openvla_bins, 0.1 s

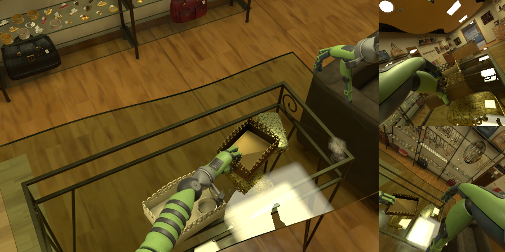R 413 -122 1255, 1 63 77, -45 -69 57, 118, tips 15 -28 141, 23 110 144, 6 110 144. L 149 138 1519, 39 14 91, -46 89 6, 32, tips 15 -17 147, 23 -65 144, 6 -65 143. Camera 1317, -1 -63 -78

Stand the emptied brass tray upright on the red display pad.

128 128 128 128 128 128 255 128 128 128 128 128 128 128 128 128 128 121 120 128 128 128 70 128 128 128 128 128 128 128 128 128
